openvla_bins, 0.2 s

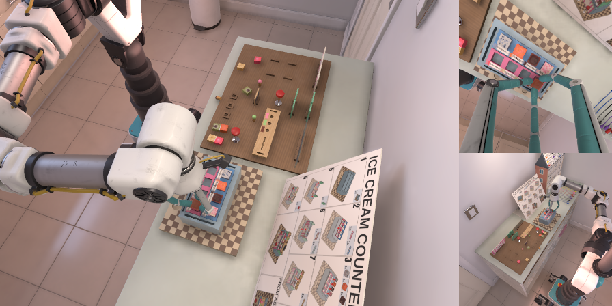R -80 119 687, 5 51 86, -29 83 -47, 18, tips 0 -13 197, 16 6 199, -14 5 198. Base. Camera 1615, -4 -48 -88

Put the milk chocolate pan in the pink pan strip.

128 130 130 128 128 128 4 128 128 128 128 128 128 128 128 128 128 128 128
